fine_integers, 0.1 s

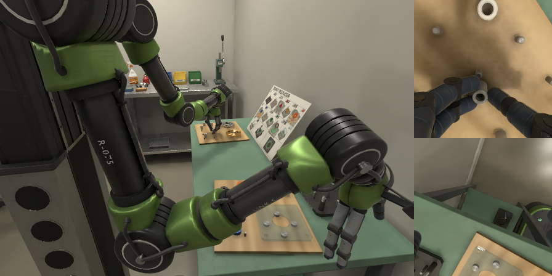R 515 -280 172, 17 -3 -98, -91 -38 -15, 126, tips 0 -75 146, 12 74 147, -12 74 147. L 400 643 37, 0 0 -100, -68 74 0, 7, tips 0 12 146, 12 -12 147, -12 -13 147. Base. Camera 191 -540 515, 13 90 -41, 99 -16 -3
51450,-27998,17161,-25357,17093,-2411,12610,0,-7489,14557,1152,7370,14671,-1152,7369,14672,40030,64297,3654,-11431,29260,18,740,0,1242,14605,1151,-1154,14709,-1152,-1263,14712,0,0,0

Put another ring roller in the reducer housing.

51456,-28007,17153,-25359,17094,-2413,12610,0,-7483,14560,1152,7360,14675,-1151,7360,14675,40006,64293,3848,-11431,29261,17,0,0,761,14347,1152,-865,14556,-1151,-987,14648,2,-18,-4
